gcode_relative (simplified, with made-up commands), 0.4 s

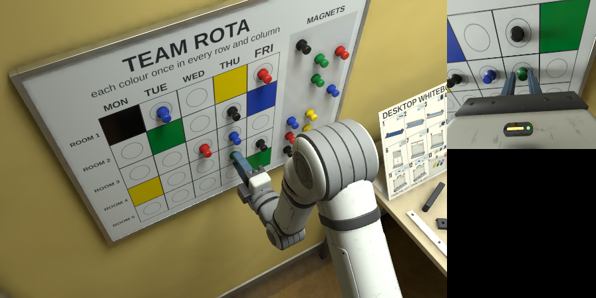R 629 157 1067, 94 33 0, -1 1 -100, 26. Camera 19 246 1880, 63 -5 -78, -13 -99 -4

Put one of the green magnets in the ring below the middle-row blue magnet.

G91 G1 X3.6 Y0.8 Z0.1 A0.0 B0.0 C-0.2 S41.5
